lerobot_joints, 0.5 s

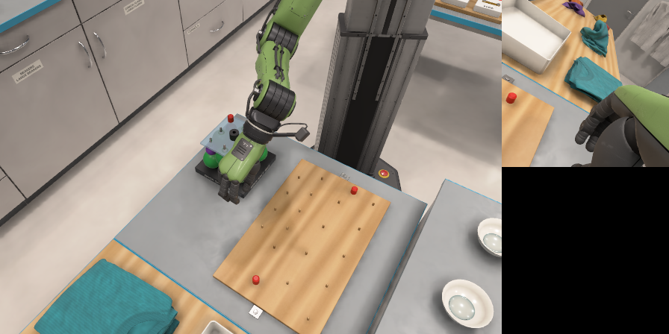R joints 11 27 97 -75 40, 534 -388 118, 4 -7 -100, 79 -61 8, 23, tips 15 28 124, 24 66 125, 6 65 125, -10 40 66. Torso joints 809. Base. Camera 1029 -322 843, -62 -5 -79, -8 100 0
{"j1.pos": 10.5, "j2.pos": 27.0, "j3.pos": 96.7, "j4.pos": -75.4, "j5.pos": 40.0, "grip.pos": 23, "thumb_x.pos": 15.1, "thumb_y.pos": 27.9, "thumb_z.pos": 124.0, "index_x.pos": 23.6, "index_y.pos": 65.6, "index_z.pos": 125.4, "middle_x.pos": 6.4, "middle_y.pos": 65.2, "middle_z.pos": 125.4, "ring_x.pos": -10.1, "ring_y.pos": 40.4, "ring_z.pos": 66.1, "t1.pos": 808.7, "forward.pos": 0.0, "left.pos": 0.0, "turn_left.pos": 0.0}

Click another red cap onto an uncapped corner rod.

{"j1.pos": 27.8, "j2.pos": 18.6, "j3.pos": 65.0, "j4.pos": -53.1, "j5.pos": 23.9, "grip.pos": 23, "thumb_x.pos": 15.3, "thumb_y.pos": 27.9, "thumb_z.pos": 124.0, "index_x.pos": 23.6, "index_y.pos": 65.7, "index_z.pos": 125.4, "middle_x.pos": 6.4, "middle_y.pos": 65.9, "middle_z.pos": 125.4, "ring_x.pos": -10.1, "ring_y.pos": 40.4, "ring_z.pos": 65.5, "t1.pos": 808.7, "forward.pos": 0.0, "left.pos": 0.0, "turn_left.pos": 0.0}
